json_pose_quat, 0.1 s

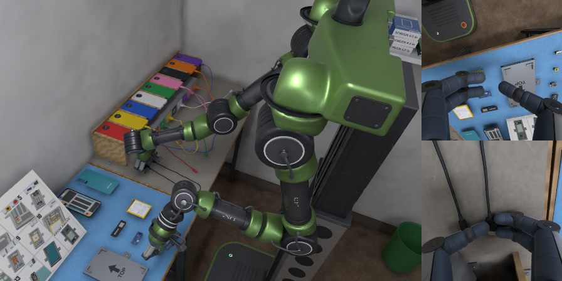R 599 -40 5, 7 -5 -100, 15 99 -4, 7, tips 0 -12 128, 12 12 130, -12 12 130. L 327 332 122, 8 1 -100, 34 94 3, 18, tips 0 18 129, 12 -17 131, -12 -17 131. Base. Camera 76 763 1063, 21 -70 -68, -92 -37 9
{"right": {"position": [0.599, -0.040, 0.005], "rotation": [0.034, 0.073, 0.997, -0.022], "gripper": 0.007, "thumb": [0.000, -0.012, 0.128], "index": [0.012, 0.012, 0.130], "middle": [-0.012, 0.012, 0.130]}, "left": {"position": [0.327, 0.332, 0.122], "rotation": [0.037, 0.175, 0.984, 0.010], "gripper": 0.018, "thumb": [0.000, 0.018, 0.129], "index": [0.012, -0.017, 0.131], "middle": [-0.012, -0.017, 0.131]}, "base": [0.000, 0.000, 0.000]}

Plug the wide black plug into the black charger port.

{"right": {"position": [0.596, -0.040, 0.017], "rotation": [0.034, 0.073, 0.997, -0.021], "gripper": 0.000, "thumb": [0.000, -0.002, 0.122], "index": [0.012, 0.003, 0.125], "middle": [-0.012, 0.003, 0.125]}, "left": {"position": [0.328, 0.332, 0.122], "middle": [-0.012, -0.018, 0.131]}}
